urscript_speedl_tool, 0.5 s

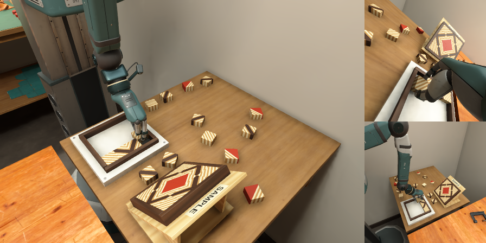R -131 528 540, 0 100 4, 53 3 -85, 21, tips 16 22 125, 15 71 125, 7 45 64. Base. Camera 575, 0 67 75, 100 0 0

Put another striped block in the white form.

speedl(in_tool([0.000, -0.002, 0.009, -0.35, -0.01, -0.01]), a=5)
rq_move(180)
set_thumb([-0.001, -0.023, 0.002])
set_index([-0.002, 0.021, 0.003])
set_middle([0.000, 0.000, 0.000])
set_base([0.000, 0.000, 0.000])
